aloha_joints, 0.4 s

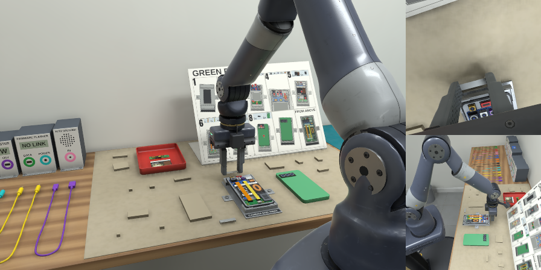R joints 15 42 93 1 44 11, 483 -115 28, 0 1 -100, -45 -89 -1, 35. Torso joints 469. Base. Camera -87 488 427, 71 -62 -34, -67 -74 -3
[0.270, 0.737, 1.625, 0.011, 0.776, 0.193, 0.32, 0.469, 0.000, 0.000, 0.000]

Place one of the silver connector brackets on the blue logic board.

[0.238, 0.586, 1.825, 0.011, 0.727, 0.224, 0.29, 0.469, 0.000, 0.000, 0.000]
